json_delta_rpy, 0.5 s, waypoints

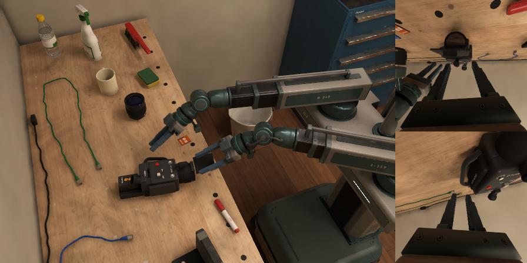R 748 -265 102, 79 9 -61, 13 94 31, 22. L 618 -122 121, 83 -17 -53, 15 98 -9, 53. Camera 863 528 1184, -21 -58 -79, -94 35 -1

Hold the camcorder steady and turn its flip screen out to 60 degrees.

{"right": {"position": {"x": 0.0, "y": 0.2, "z": 0.1}, "rotation": {"roll": 0.0, "pitch": -0.1, "yaw": -0.1}}, "left": {"position": {"x": 40.9, "y": 46.7, "z": 1.4}, "rotation": {"roll": -19.9, "pitch": 6.2, "yaw": 4.7}, "grip": 0.00}}
